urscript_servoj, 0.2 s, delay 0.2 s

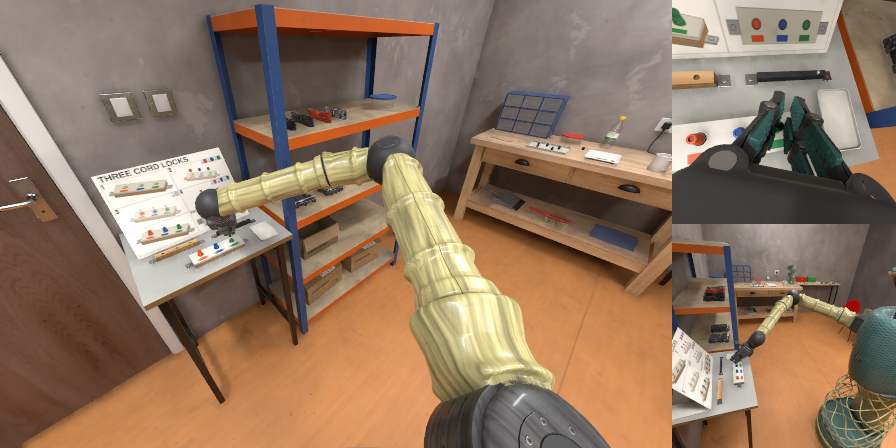R joints 105 36 65 95 -121 -65 87, 940 -198 78, 62 -20 -76, -30 -95 0, 11. Torso joints 539. Camera 120 -54 605, 65 -50 -57, -61 -79 0
servoj([1.8383, 0.6360, 1.1264, 1.6531, -2.1141, -1.1400, 1.5167])
rq_move(230)
set_torso([0.539])

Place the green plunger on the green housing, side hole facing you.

servoj([1.8370, 0.6337, 1.1251, 1.6507, -2.1146, -1.1437, 1.5249])
rq_move(251)
